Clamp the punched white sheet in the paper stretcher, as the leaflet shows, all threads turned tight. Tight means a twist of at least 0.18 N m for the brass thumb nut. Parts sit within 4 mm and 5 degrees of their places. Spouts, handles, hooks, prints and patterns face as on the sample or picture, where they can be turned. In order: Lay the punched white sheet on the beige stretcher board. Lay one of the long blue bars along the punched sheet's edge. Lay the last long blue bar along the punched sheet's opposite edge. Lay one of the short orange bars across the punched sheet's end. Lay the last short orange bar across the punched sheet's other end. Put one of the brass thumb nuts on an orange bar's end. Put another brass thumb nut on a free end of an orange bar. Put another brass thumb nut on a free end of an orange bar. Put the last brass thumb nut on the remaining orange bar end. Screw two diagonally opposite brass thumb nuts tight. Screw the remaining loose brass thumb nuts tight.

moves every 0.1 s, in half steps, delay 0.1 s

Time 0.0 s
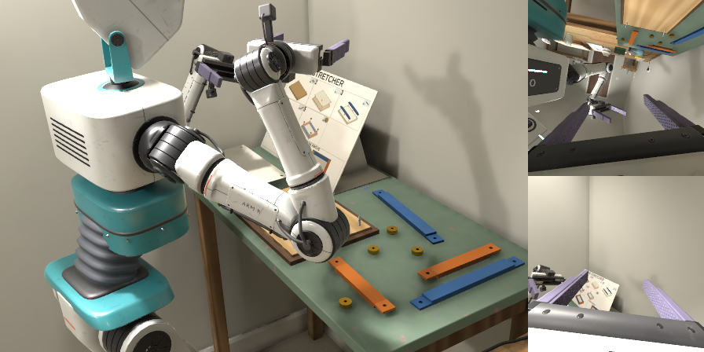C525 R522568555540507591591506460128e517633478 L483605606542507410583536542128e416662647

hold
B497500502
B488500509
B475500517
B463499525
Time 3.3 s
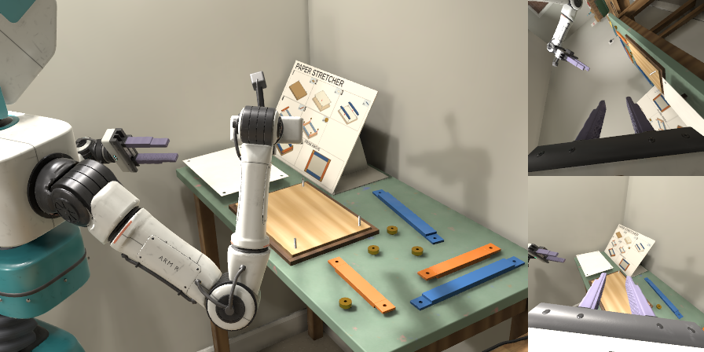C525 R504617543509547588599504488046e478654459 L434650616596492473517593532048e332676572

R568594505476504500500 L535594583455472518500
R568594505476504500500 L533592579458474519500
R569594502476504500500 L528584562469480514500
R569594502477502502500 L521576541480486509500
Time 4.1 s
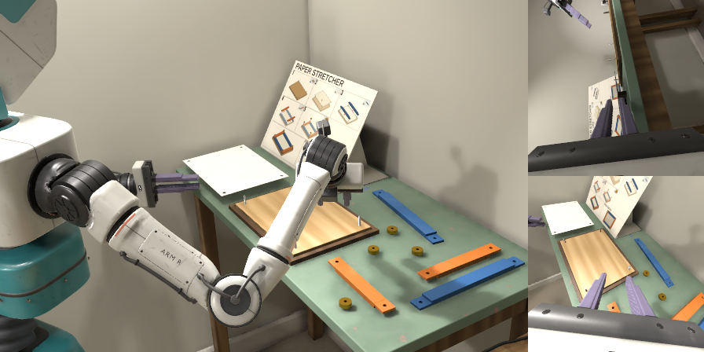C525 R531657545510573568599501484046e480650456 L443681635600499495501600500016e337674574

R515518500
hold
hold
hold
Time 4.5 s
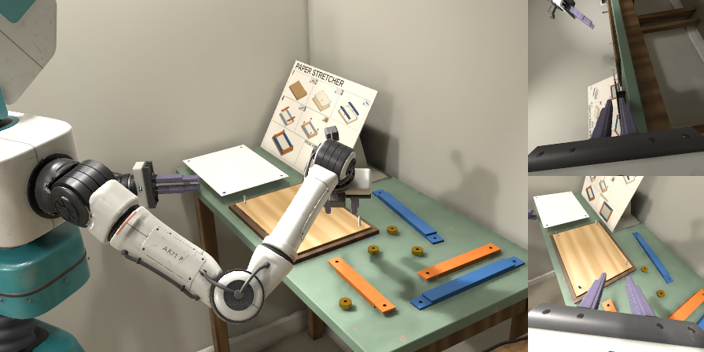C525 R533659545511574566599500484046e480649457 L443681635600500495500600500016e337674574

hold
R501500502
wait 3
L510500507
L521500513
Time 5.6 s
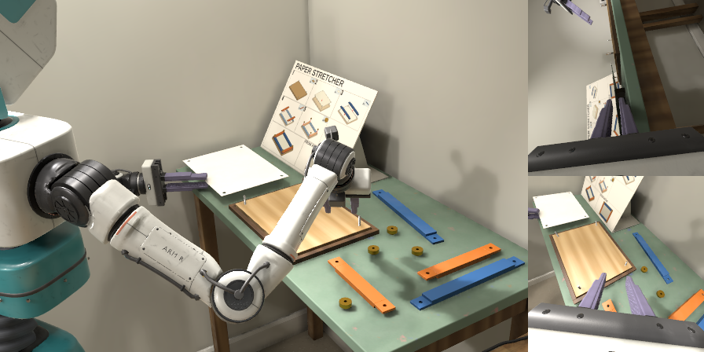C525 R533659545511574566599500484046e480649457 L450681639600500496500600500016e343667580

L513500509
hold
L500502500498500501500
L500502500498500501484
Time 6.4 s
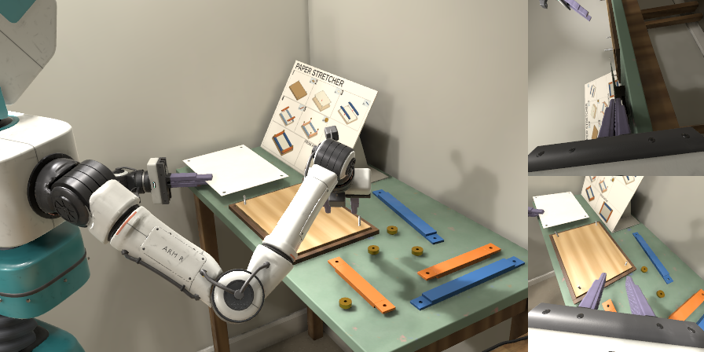C525 R533659545511574566599500484046e480649457 L452681641600500496500600500000e345666581

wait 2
Le486500508
Le475500518
Le472498521
Le474496520
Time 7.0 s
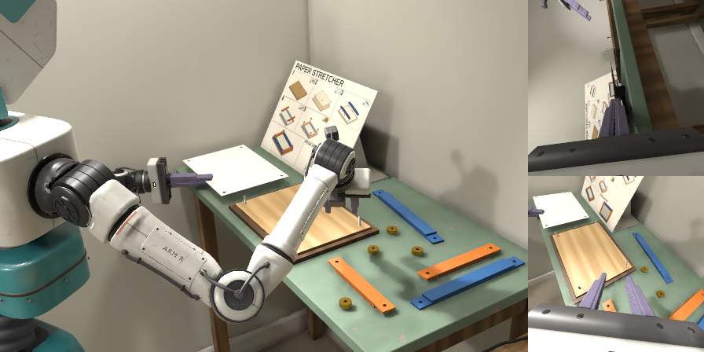C525 R533659545511574566599500484046e480649457 L452681641600500496500600500000e340666584

Le477494521
Le477492521
Le479490522
Le481488522
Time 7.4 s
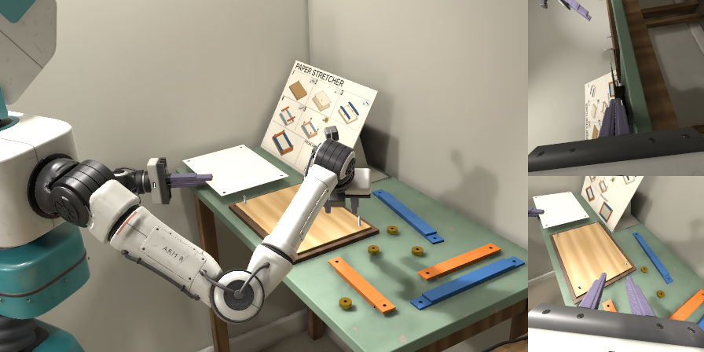C525 R533659545511574566599500484046e480649457 L452681641600500496500600500000e335664589

Le482486523
Le484484523
Le487484521
L500498500e487482521
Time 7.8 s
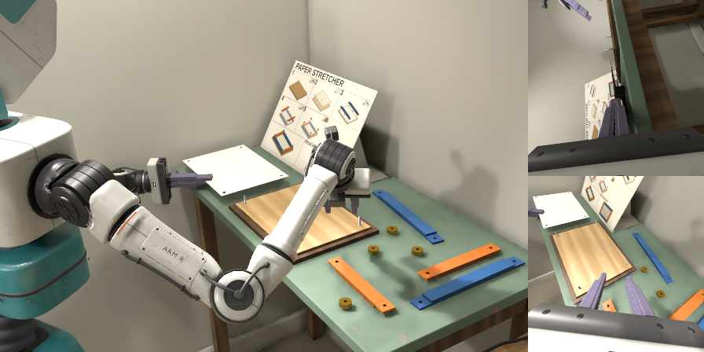C525 R533659545511574566599500484046e481649457 L452681641600500496500600500000e332661593

R500500500 L499486498e484486518
L499470498e481490515
L505458491e480492513
L512454482e480494513
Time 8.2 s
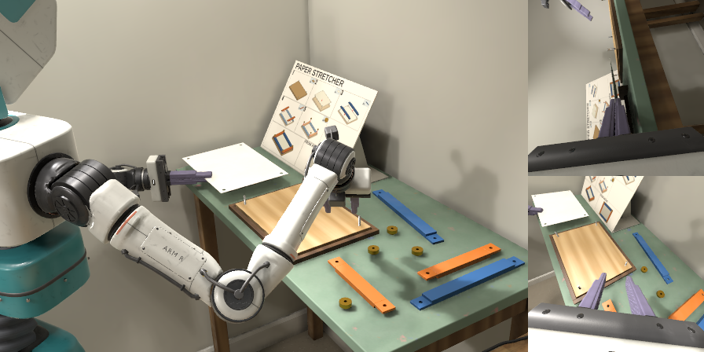C525 R533659545511574566599500484046e480649457 L452677640600501496499600500000e327658597

L524464461
L537482442
L550494421
L557498411
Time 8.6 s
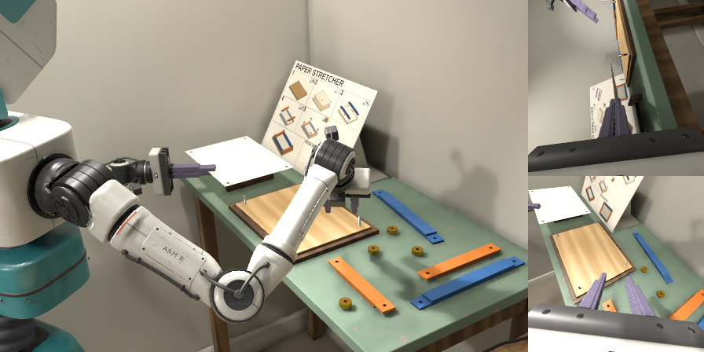C525 R533659545511574566599500484046e481649457 L458671630600501496499600500000e327660596

L559500406
L559498406
L559500406
L559500406
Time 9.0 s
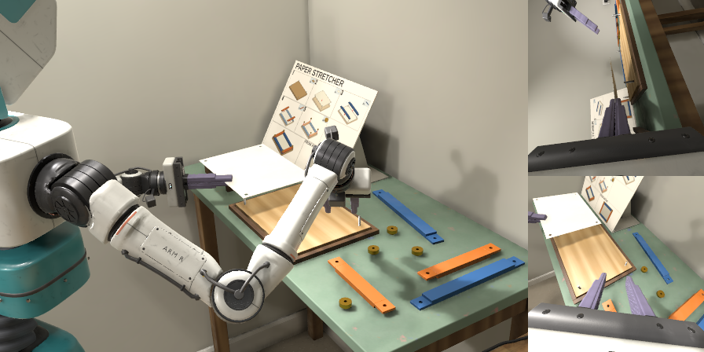C525 R533659545511574566599500484046e481649457 L472671610600501496499600500000e334663590

L559498406
L559498406
L559500406501500497500
L557500407
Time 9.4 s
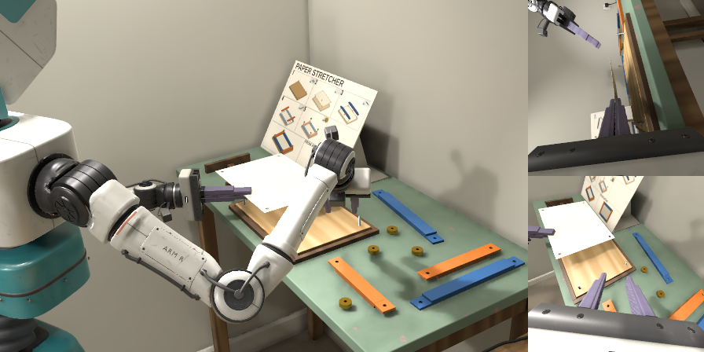C525 R533659545511574566599500484046e481649457 L485671589600500496500600500000e345666581

L552502415
L546504427
L531512451
L513524479
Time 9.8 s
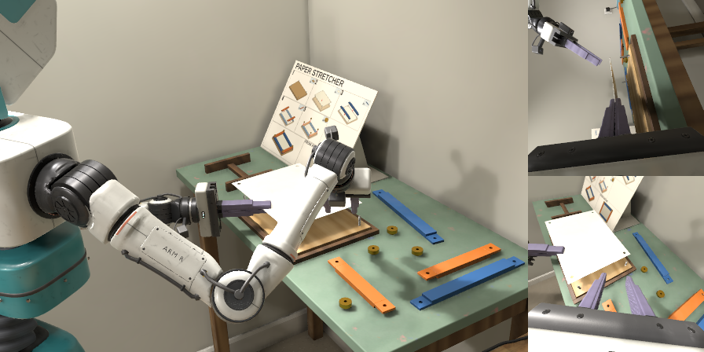C525 R533659545511574566599500484046e481649457 L496671571600499496501600500000e354667569

L502522495
hold
hold
hold
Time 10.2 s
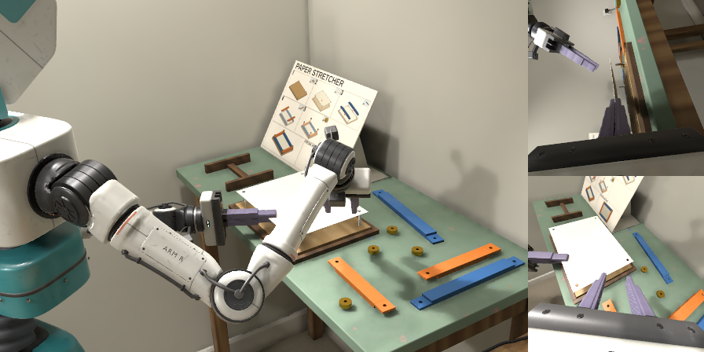C525 R533659545511574566599500484046e481649457 L497675570600499496501600500000e355668566

L500500500
hold
L500504500501500502500
L501508502
L499510503499500503500
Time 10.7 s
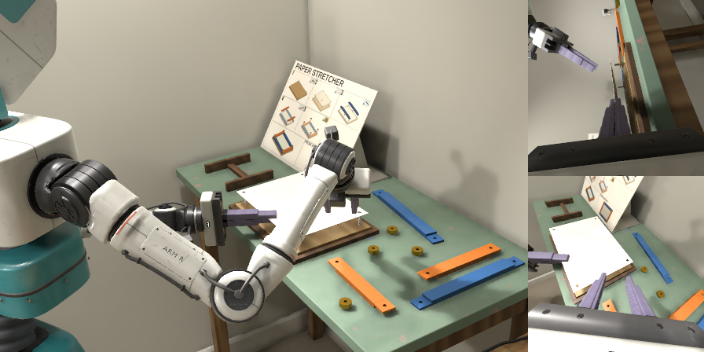C525 R533659545511574566599500484046e481649457 L497676570600500496500600500000e355668566

L500512500
L500510500499500503500
L500512500498500505500
L501512502498500505500
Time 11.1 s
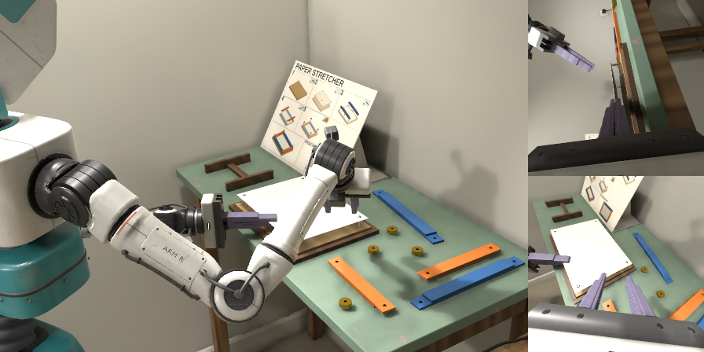C525 R533659545511574566599500484046e481649457 L497678570600503496497600499000e355667568

L500512500498500505500
L500508500
L498502501
hold
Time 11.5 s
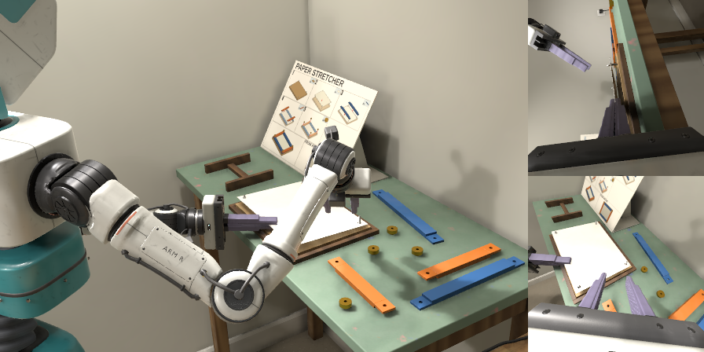C525 R533659545511574566599500484046e481649457 L497680570600506496494600498000e355666569

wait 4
L502498499
hold
hold
hold
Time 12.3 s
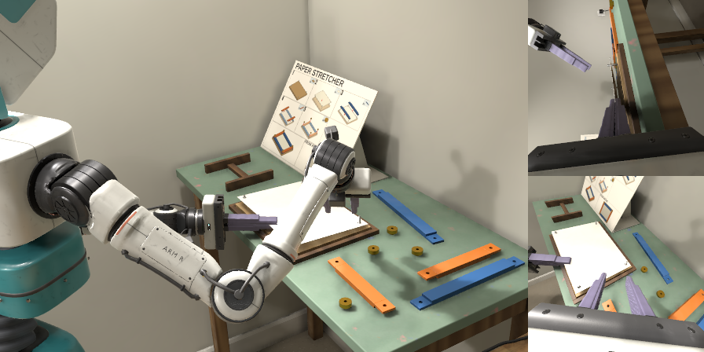C525 R533659545511574566599500484046e481649457 L497680570600506496494600498000e355666569

L500502500500500500510
L499502498500500500508
L491500495
L481500491
L475500487
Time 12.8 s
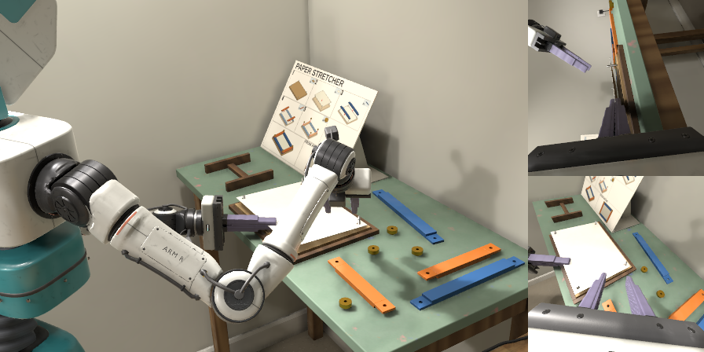C525 R533659545511574566599500484046e481649457 L495680569600506496494600498006e353667570

L471502484
L474500485
L477500488
L488500492
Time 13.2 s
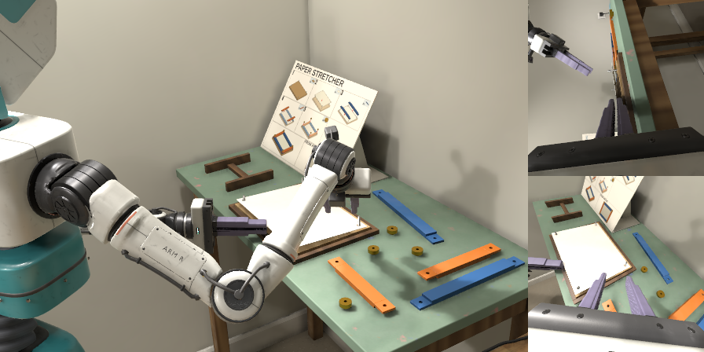C525 R533659545511574566599500484046e481649457 L490680566600506496494600498006e348669573

hold
hold
hold
L493484510
L483466521
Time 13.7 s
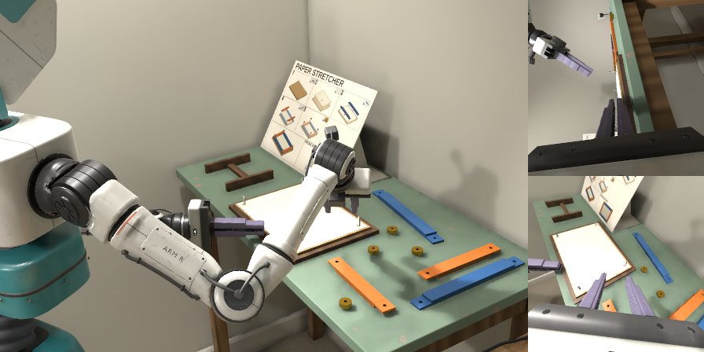C525 R533659545511574566599500484046e481649457 L489680566600506496494600498006e347668575

L466452537499492498500
L452444554499480498500
L438444572500464496500
L427450586503450492500e449522499
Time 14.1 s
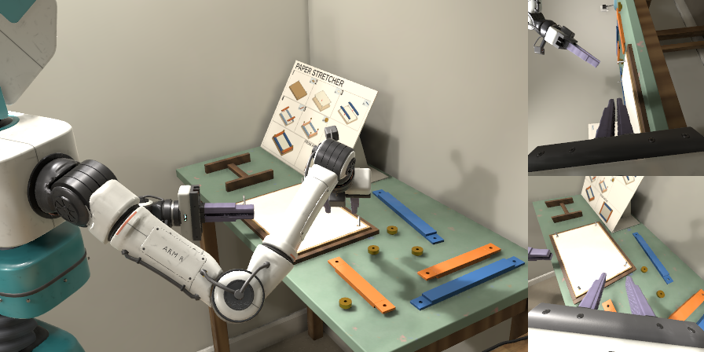C525 R533659545511574566599500484046e481649457 L480669576600505507496600497006e338665586

L420452591503444492500
L416452592502440490500
L414454591500440491500
L412456592499440492500
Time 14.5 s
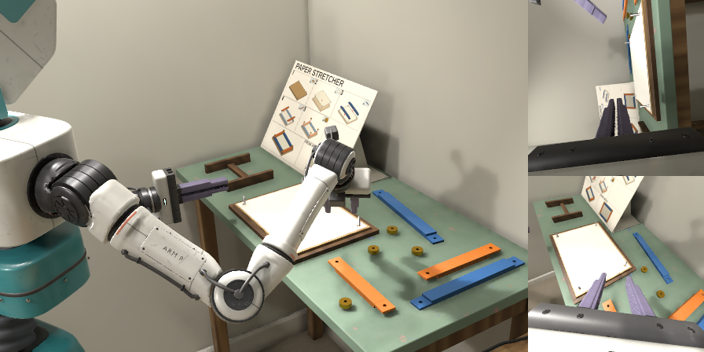C525 R533659545511574566599500484046e480649457 L462659595588499547502600498006e331672581

L409462591495442494500
L405470586491446495500e501514478
L402478585486452498500
L400484584479456498500
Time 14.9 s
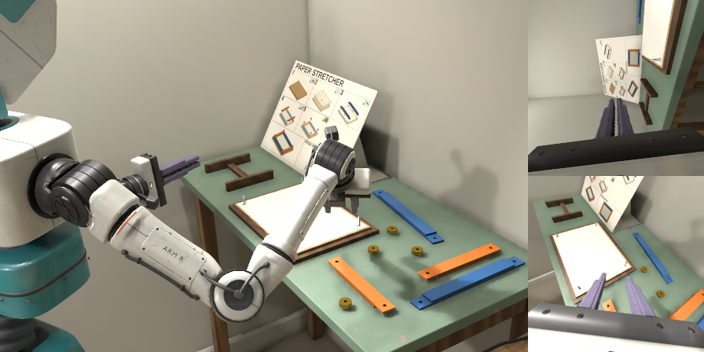C525 R533659545511574566599500484046e481649457 L442651613563499578508600495006e330675576

L398496581471460500500
L399506578465466500500
L400514576459472501500e494498507
L400522571452476500500e495494513
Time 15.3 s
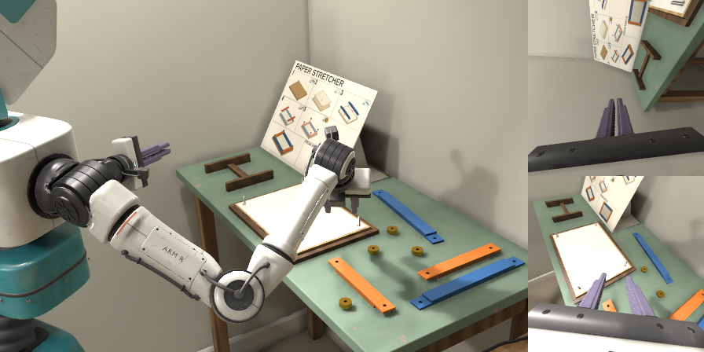C525 R533659545511574566599500484046e481649457 L420650631540519590512596474006e328675576

L402528564447480500500
L404532560445484500500
L409532556447486500500
L416528551451488498500
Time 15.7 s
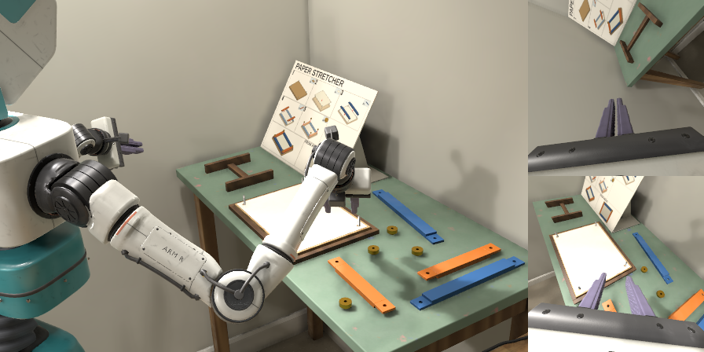C525 R533659545511574566599500484046e481649457 L398656645529554579518578441006e327673580

L436520538462490499500
L458512523476494500500
L479506512487496501500
hold
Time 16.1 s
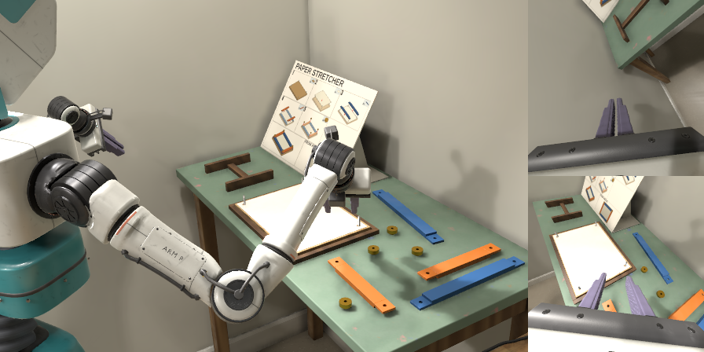C525 R533659545511574566599500484046e481649457 L386660652526572565522561424006e328670584

L500500500
hold
hold
hold
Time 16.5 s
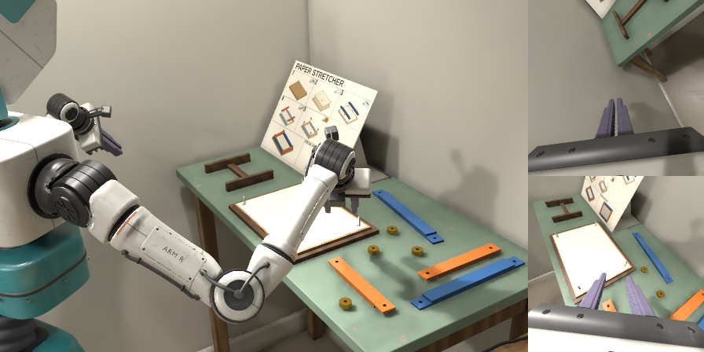C525 R533659545511574566599500484046e481649457 L385660652525572565523561424006e328670584

L501502502
hold
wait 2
B503500497
B512500489
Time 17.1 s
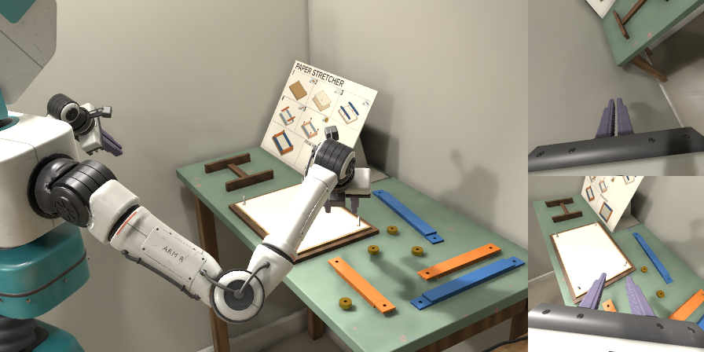C525 R533659545511574566599500484046e481649457 L385660652525572565523561424006e328670584

B524499479
B536499468
R503504501 B545498458
R502502499 L503502501 B553498451
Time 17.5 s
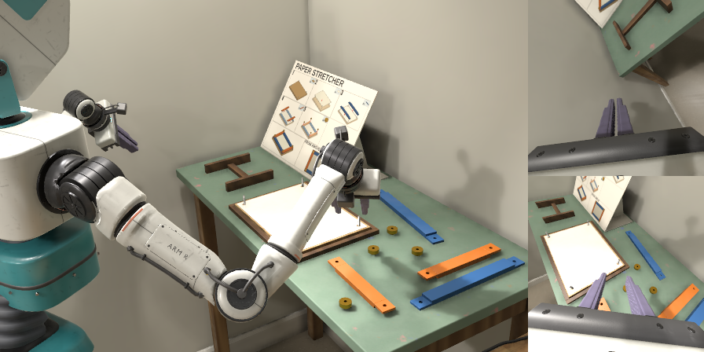C525 R543659542516574565597500476046e484649458 L403660660530572563517561422006e344670599

B559497446
B562497442
L502500499 B563497441
R499500498 B561497444
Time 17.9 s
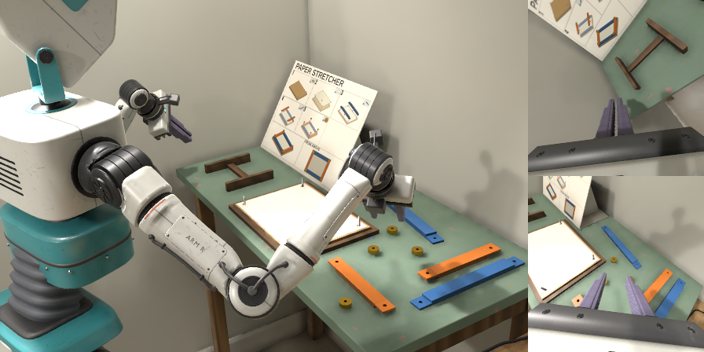C525 R563659532527574561592500460046e490649460 L445661672540572557503561420006e378670623

B557497448
B550497454
B541498461
B530499471
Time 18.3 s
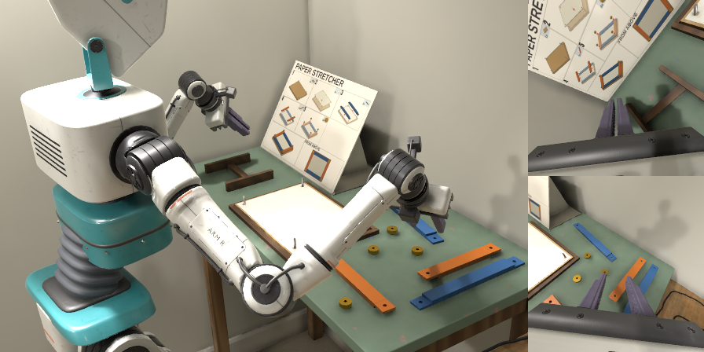C525 R579659520536574557584500446046e496649460 L485661677548572550491560421006e408670638

B519500482
R499496503 L496498502 B508500493
hold
hold
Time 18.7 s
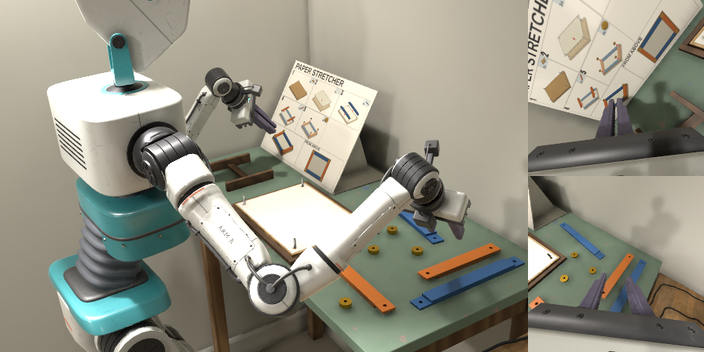C525 R584659517538574555582500443046e498649460 L497661677550572547487561421006e415670641

hold
hold
hold
hold
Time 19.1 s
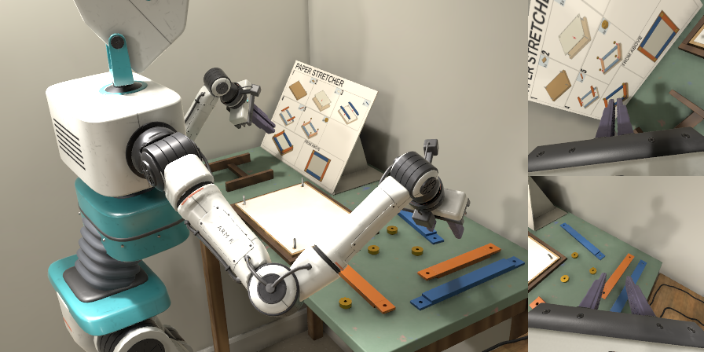C525 R583659517538574555582500443046e497649460 L496660677550572548487561421006e415670640

R507510497500508500500
R516522493498518501500
R526538489499528503500
R535548484499536503500
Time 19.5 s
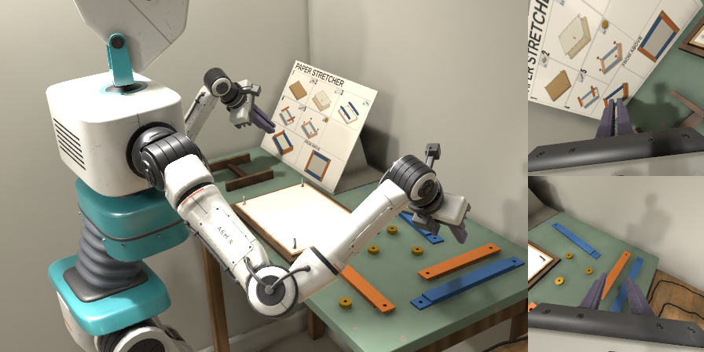C525 R587663515544575549574501433046e496651460 L496660677550572548487561421006e415670641

R538552483498542501500
R536550484498540501500
R527540488498532501500
R519526489498522501500
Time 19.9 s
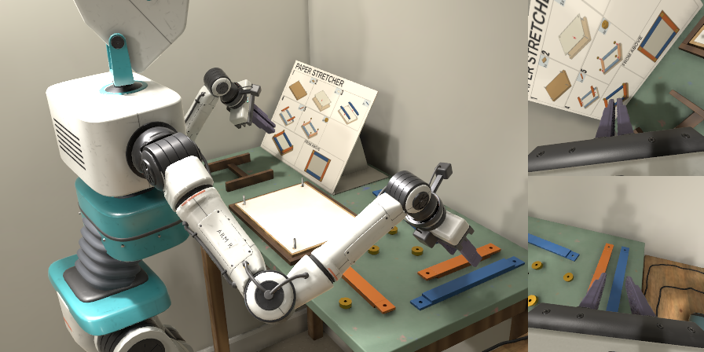C525 R594674512555576534552501415046e495655463 L496660677550572548487561421006e415670641

R509512496498512501500
R504504498
hold
hold
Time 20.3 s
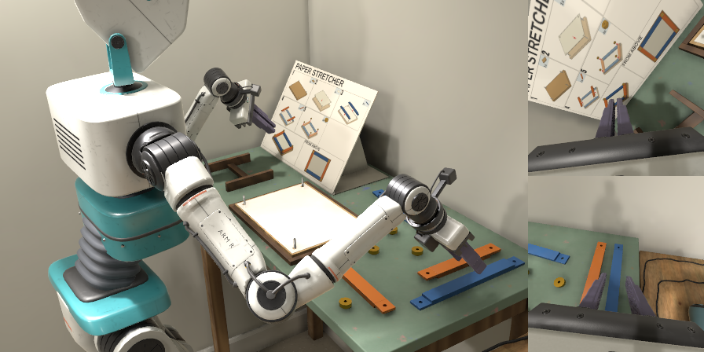C525 R596676511556577530547500412046e495656464 L496660677550572548487561421006e415670641

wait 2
R497500499
R497502499
Re498506505
hold
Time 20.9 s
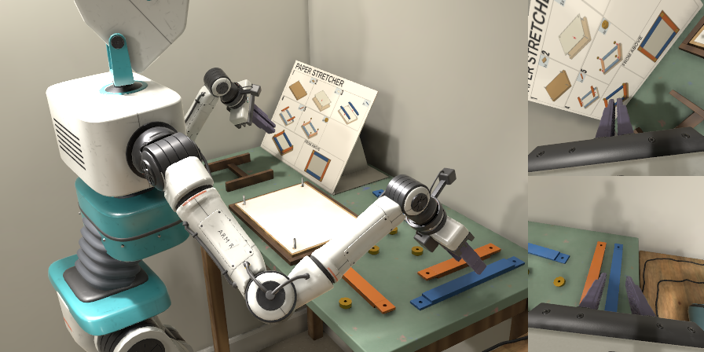C525 R595676511556577530547500412046e495656464 L496660677550572548487561421006e415670641

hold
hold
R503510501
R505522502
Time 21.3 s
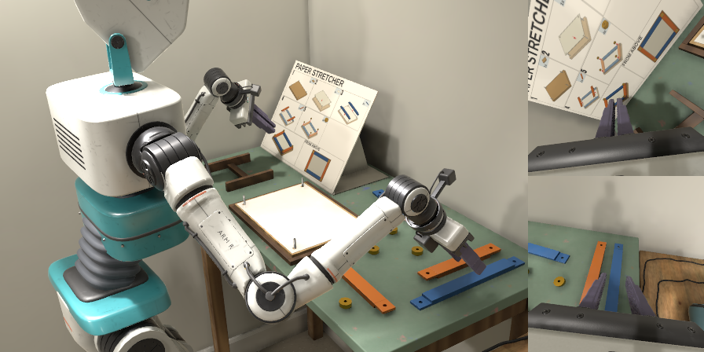C525 R595676511556577530547500412046e495656464 L496660677550572548487561421006e415670641

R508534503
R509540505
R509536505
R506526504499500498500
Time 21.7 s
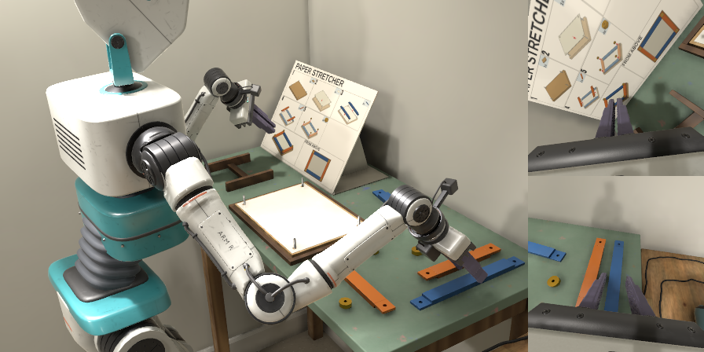C525 R597684512556577531547500412046e494659466 L496660677550572548487561421006e415670641

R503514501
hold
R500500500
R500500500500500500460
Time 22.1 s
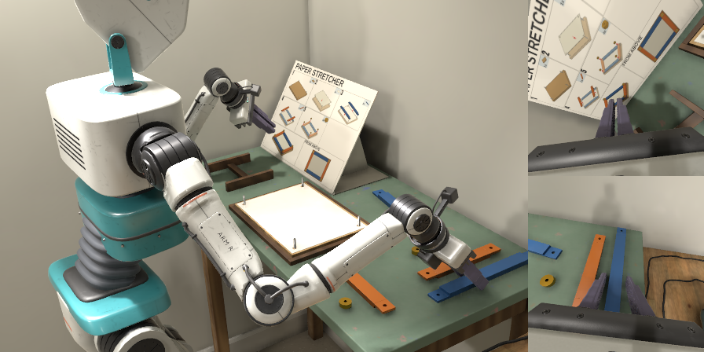C525 R598686512557577530547500412046e493659466 L496660677550572548487561421006e415670641

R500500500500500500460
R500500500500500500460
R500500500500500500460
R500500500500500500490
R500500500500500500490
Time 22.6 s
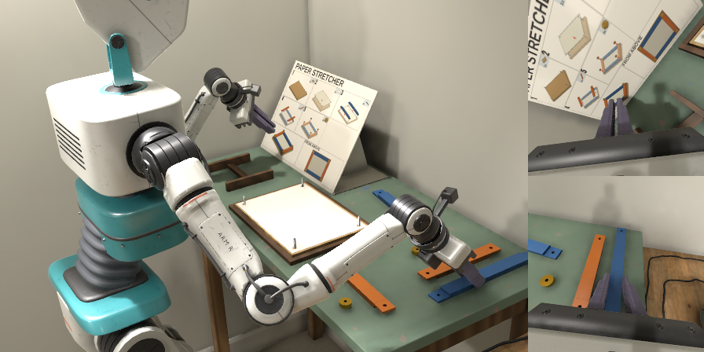C525 R598686512557576530547499412029e493659466 L496660677550572548487561421006e415670641

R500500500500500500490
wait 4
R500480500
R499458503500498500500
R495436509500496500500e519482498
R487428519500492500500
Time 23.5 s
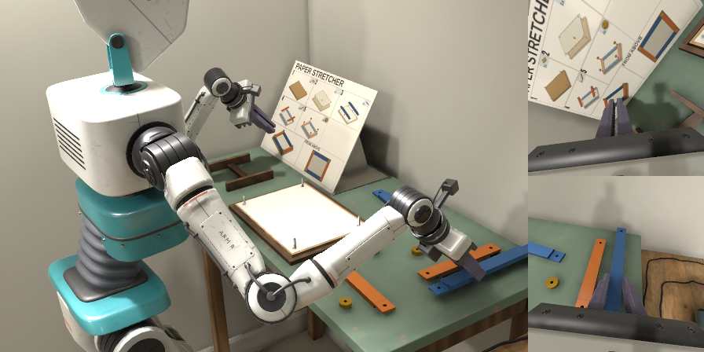C525 R597678513556577531549499413029e496657466 L496660677550572548487561422006e415670641

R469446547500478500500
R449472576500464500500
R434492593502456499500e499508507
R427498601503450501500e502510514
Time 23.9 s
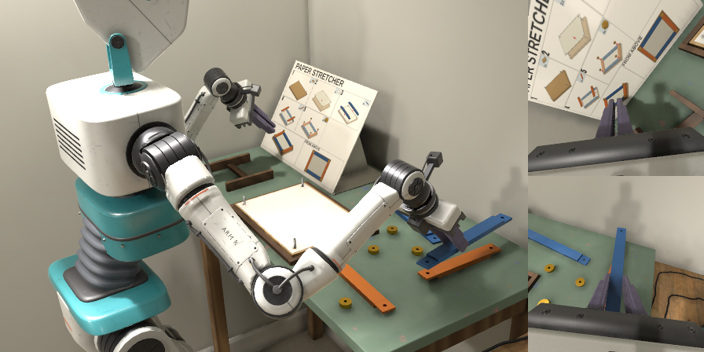C525 R587670527548577543568499427029e497655466 L496660677550572548487561422006e415670641

R424500604501448502500e508508518
R423500602500448500500
R423500602500446500500
R422500601501446502500e525502535
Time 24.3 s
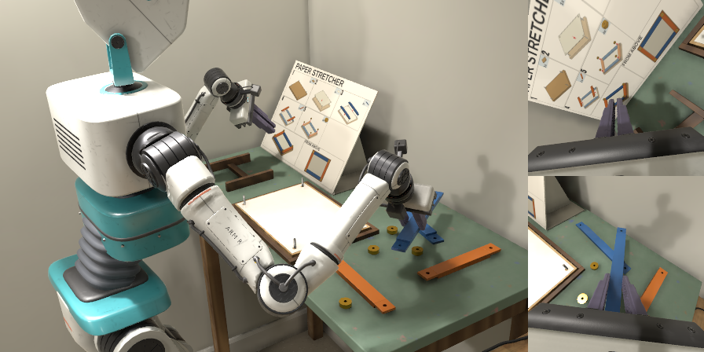C525 R569671550527577558591499459029e500656470 L496660677550572548487561422006e415670641

R424500600503446501500e526506548
R423500598503446501500e528506553
R423498598501448502500e532502560
R423498596500448500500e531502569
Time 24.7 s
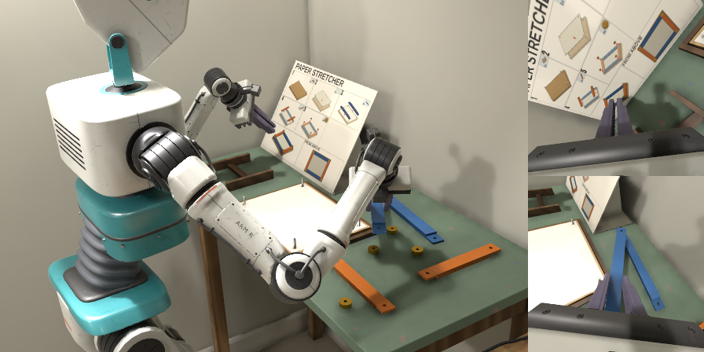C525 R552671572500577564600500499029e507657482 L496660677550572548487561422006e415670641

R423498596502448499500e527500575
R424500594503450501500e523498580
R428502585501456502500e518496580
R441504573500464500500e514496570
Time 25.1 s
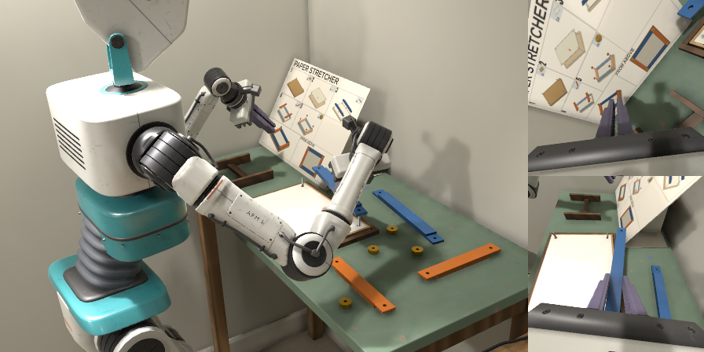C525 R535671592476577560593500537029e512656499 L496660677550572548487561422006e415670641

R462514548500476500500
R482520523502488499500
R494514507
hold
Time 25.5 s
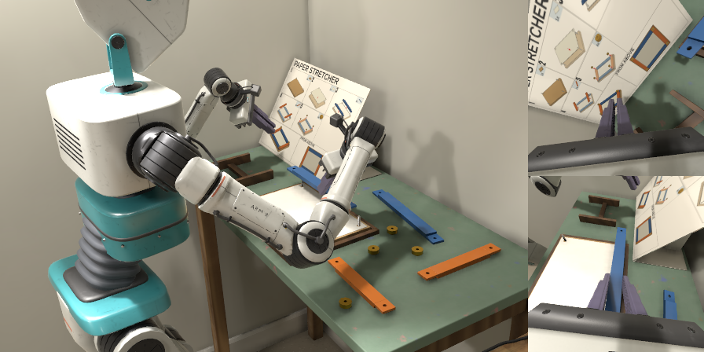C525 R529674599469577557588500548029e512657505 L496660677550572548487561422006e415670641

hold
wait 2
R501502497
R504502494
R507500490
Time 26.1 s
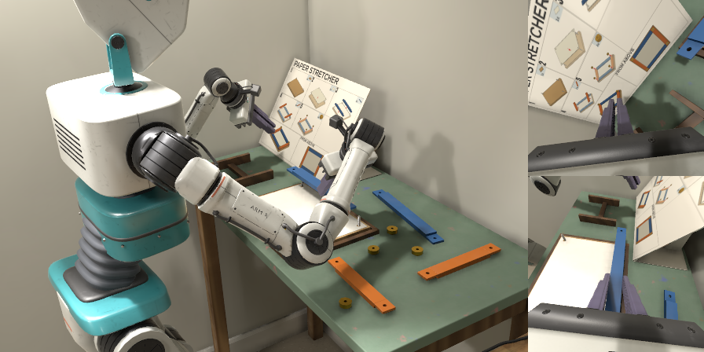C525 R530674599470577557588500548029e512657505 L496660677550572548487561421006e415670641

R506500489
R504502489
R505500491
R505500491503500501500
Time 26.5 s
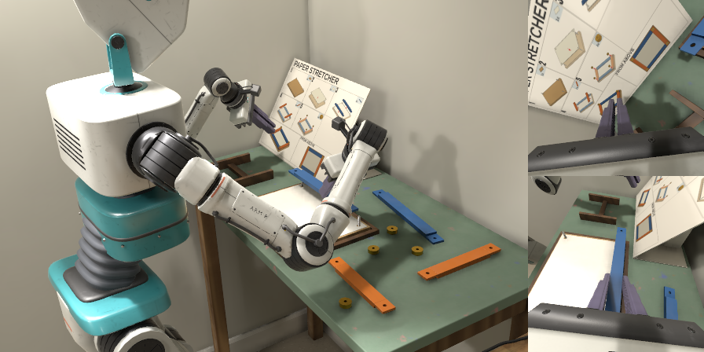C525 R531674596470577557588500547029e512656503 L496660677550572548487561421006e415670641

R505500491
R507500490
R507502490
R504502489
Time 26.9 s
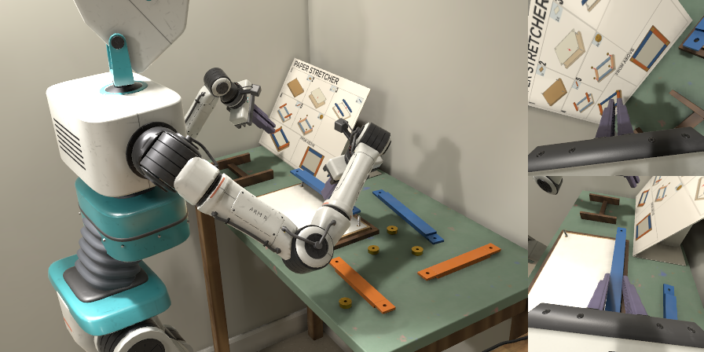C525 R532674594470576558588499547029e512656501 L496660677550572548487561421006e415670641

R504502489
R505500491502498499500
R507502490
R509504487501500502500
